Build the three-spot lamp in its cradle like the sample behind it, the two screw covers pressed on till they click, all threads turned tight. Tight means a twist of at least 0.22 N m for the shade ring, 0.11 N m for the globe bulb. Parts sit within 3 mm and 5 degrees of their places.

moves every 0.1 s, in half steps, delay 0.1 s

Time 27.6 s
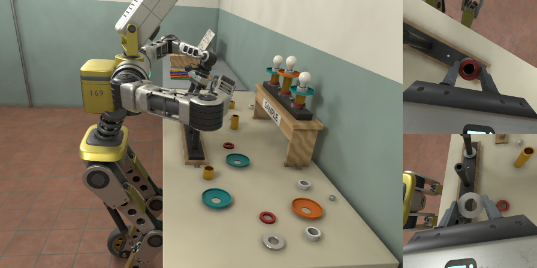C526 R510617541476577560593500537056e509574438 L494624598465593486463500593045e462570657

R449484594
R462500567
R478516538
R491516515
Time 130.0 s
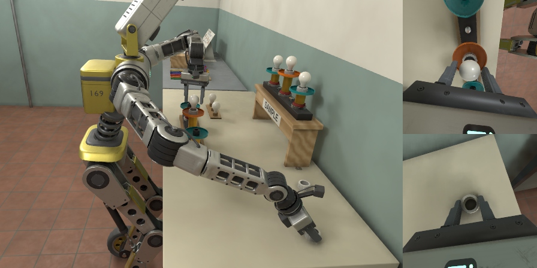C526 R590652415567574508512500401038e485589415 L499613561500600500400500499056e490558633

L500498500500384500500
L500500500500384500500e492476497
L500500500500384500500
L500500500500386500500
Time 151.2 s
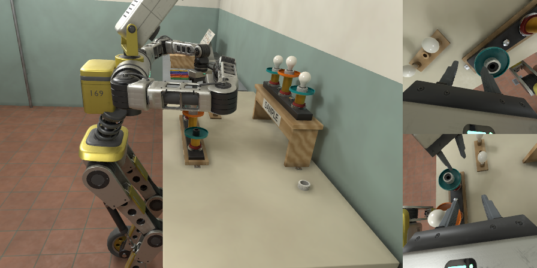C526 R522607569489578562599500516053e520573463 L503621607500600500433501426053e454573660

R592494398494542499500 L465514461498462502500
R592496398494544499500 L484514482498482502500
R592494398494544501500
R592494396494544501500 L500500500
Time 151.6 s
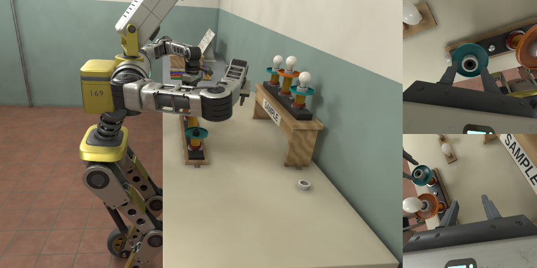C526 R542606547510580559599500483053e514572446 L495623598500600500460500408053e457573659

R590496396494544501500e474488457
R590496394494544501500e475486464 L502500500500500500500
R590494394496544502500
R590496394496544504500 L500500500
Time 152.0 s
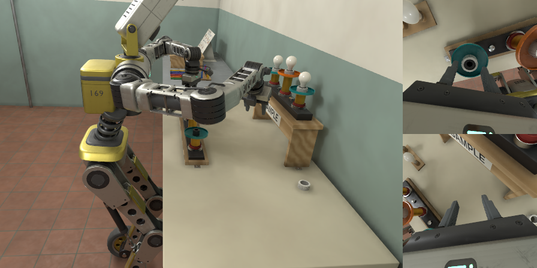C526 R562604524527582550588500452053e508569437 L495623598500600500460500408053e457573659

R588498395496544504500
R583506401496542502500
R575520408496538502500
R566552418496534504500
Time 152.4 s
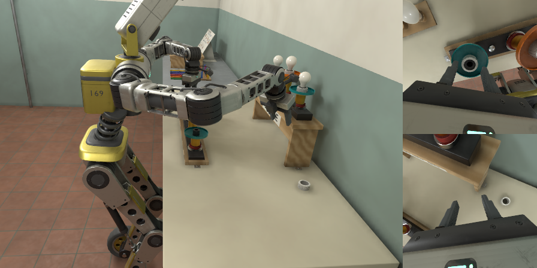C526 R581604501539584537568501427053e506569434 L495623598500600500460500408053e457573659

R559582429496530502500
R552604438498524502500
R545612446498522502500e509538511
R539614451498520502500e509536515
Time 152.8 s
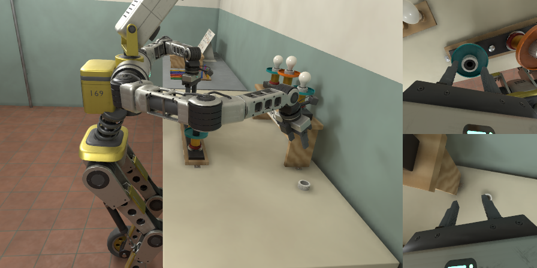C526 R594620485544586526550501413053e507575435 L495623598500600500460500408053e457573659

R534606457498518500500
R525586470500514500500
R514560483500508500500
R507530493
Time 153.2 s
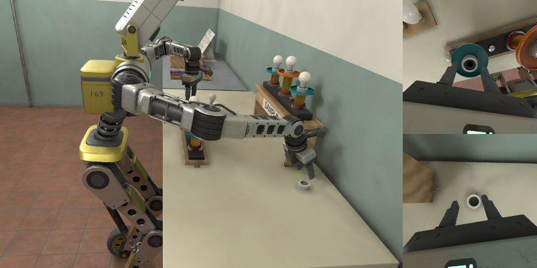C526 R601642476546587519538500408053e510583439 L495623598500600500460500408053e457573659

R502510498
hold
hold
hold
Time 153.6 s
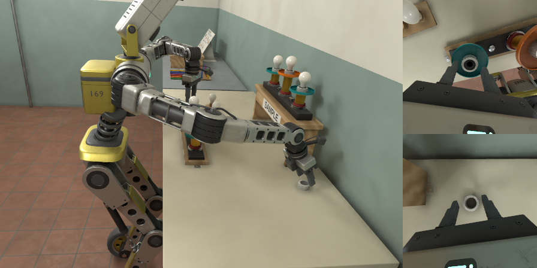C526 R602646475546587519537500407053e510585440 L495623598500600500460500408053e457573659

hold
R498512500 L500514500
R496524500 L500526500
R498530500 L500530500
R500524500 L500524500
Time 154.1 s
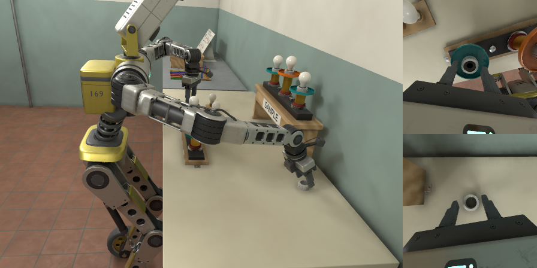C526 R601650475546587519537500407053e510587440 L495627598500600500460500408053e457575659

R500516500 L500516500
R500508500 L500508500
L500504500
hold
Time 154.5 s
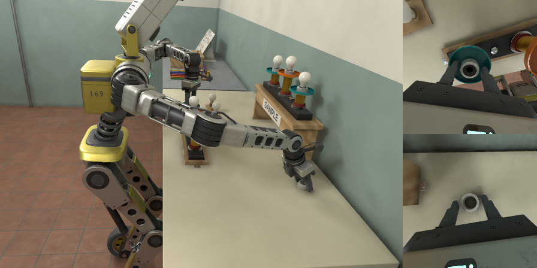C526 R601653475546587519537500407053e510588441 L495630598500600500460500408053e457576659

hold
R500500500500500500472 L500500500500500500472
hold
hold
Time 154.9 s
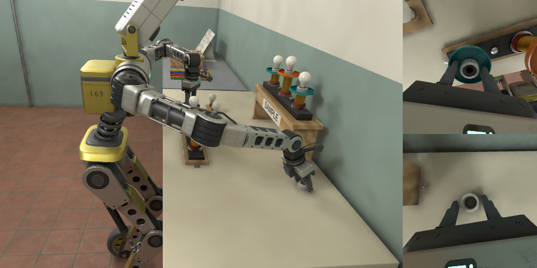C526 R601653475546587519537500407040e510588441 L495630598500600500460500408052e457576659

hold
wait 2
R494478503500498500500 L500500500500548500500e498494502
R483454509500492500500 L500500500500598500500
R454444524500478498500 L500500500500620500500
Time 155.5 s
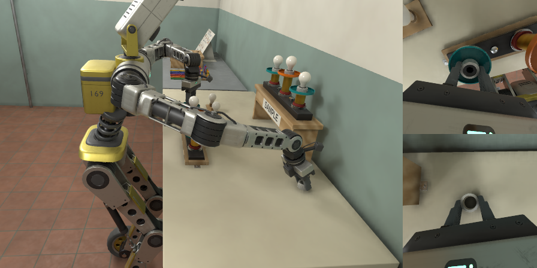C526 R601651476546587519538500407038e510587440 L495630598500600500448500414038e456575659

R422450543500464500500 L500500500500622500500
R401458553500454500500 L500500500500620500500
R392464559500450502500 L500500500500620500500e500496498
R388468560502448502500 L500500500500622500500
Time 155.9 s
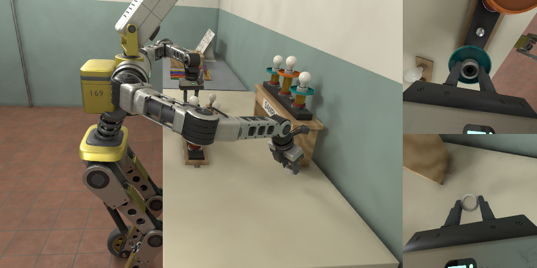C526 R586640483541586529558499419038e503582430 L495630598500600500401500486038e457576659

R386470562502446502500 L500500500500622500500
R386472560500446502500 L500500500500622500500
R386470560500446500500 L500500500500620500500e500494498
R384470558500446500500 L500500500500620500500
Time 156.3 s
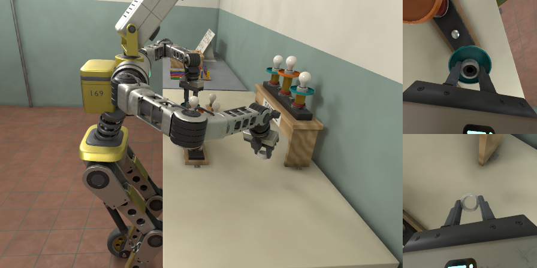C526 R559633498525587543587499451038e495580421 L495630598500600500436500577038e456575659

R384470558502446502500e491490491 L500500500500622500500
R384470558502446502500e498488498 L500500500500622500500
R384470558500446502500e508490505 L500500500500620500500
R384470558500448500500e513490513 L500500500500620500500
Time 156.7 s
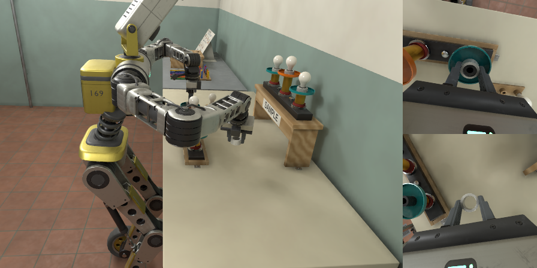C526 R538627508509587549599500483038e494578420 L495630598500600500508500600038e456575659

R387472556500448502500e522488520 L500500500500614500500
R391476550500450502500 L500500500500572500500
R404482546500454502500 L500500500500526500500
R431500532502468500500
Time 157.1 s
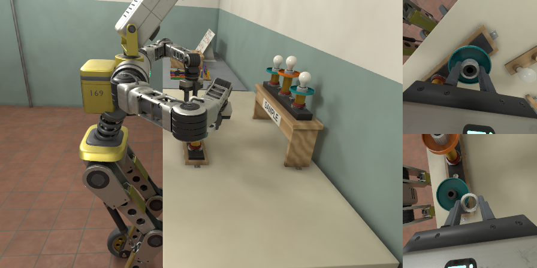C526 R513621520490587549598500521038e498576424 L495630598500600500574500568038e456575659

R460516518502482500500
R483516509
R496506504500498502500
hold
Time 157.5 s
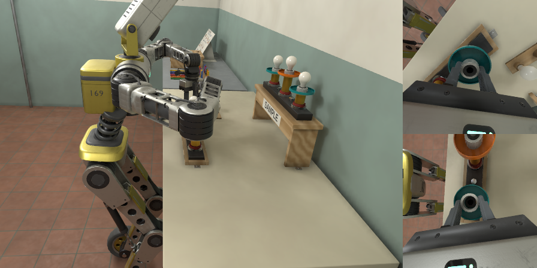C526 R503623525482587547593500536038e502577428 L495630598500600500575500566038e456575659

R502500500500500500500
hold
R500502500
R500504498
